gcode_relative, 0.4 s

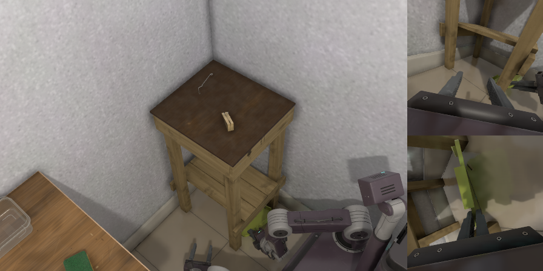R 465 -68 84, 75 -23 -62, -61 13 -78, 7. L 554 169 188, 51 -81 -31, -85 -53 0, 60. Camera -143 733 2053, 47 -43 -77, -74 -66 -8

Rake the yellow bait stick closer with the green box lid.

T1 G91 G1 X-16.4 Y-0.6 Z11.1 A1.1 B5.4 C-0.8 S5.4
